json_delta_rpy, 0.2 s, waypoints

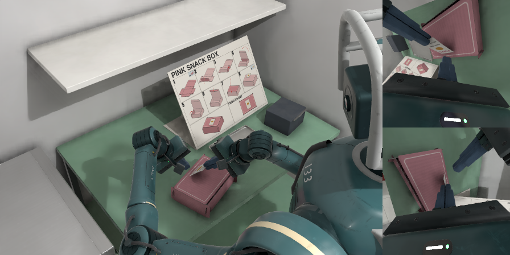R 468 -77 929, 68 18 -71, 70 13 70, 0. L 523 -30 923, -8 -58 -81, 37 74 -56, 0. Base. Camera -37 512 1727, 54 -55 -64, -71 -70 0

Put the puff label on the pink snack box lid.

{"right": {"position": {"x": -1.4, "y": -1.4, "z": -3.0}}}
